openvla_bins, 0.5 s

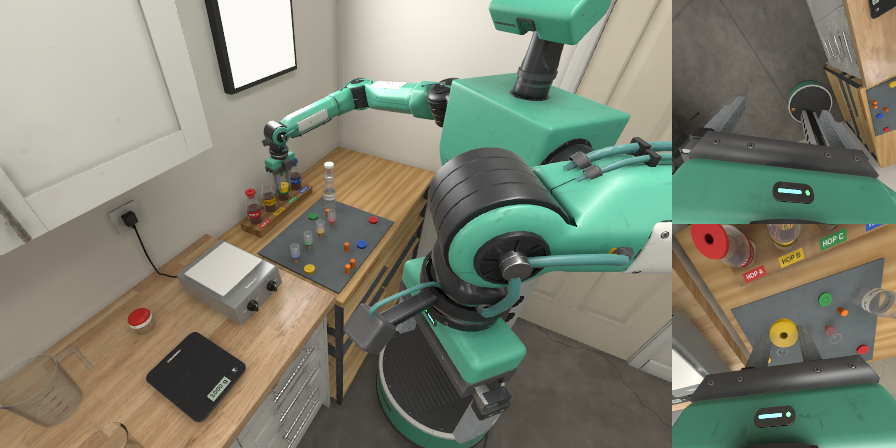R -205 -155 1279, 2 78 63, 64 -49 59, 39. L 104 155 350, 1 77 64, -30 -60 74, 110. Base. Camera 932, -1 -77 -64

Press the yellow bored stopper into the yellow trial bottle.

72 76 175 128 128 128 69 128 128 128 128 128 128 255 128 128 128
